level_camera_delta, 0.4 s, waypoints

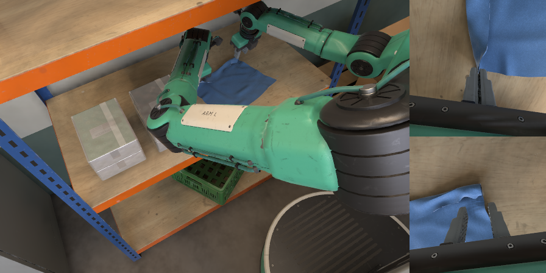R 87 750 933, -16 94 29, 80 -5 60, 32. L -84 751 796, -11 97 22, 50 25 -83, 1. Camera 1412, -6 81 58, 100 7 0

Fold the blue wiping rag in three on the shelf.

R500491496500501500503 L500500500499500499499
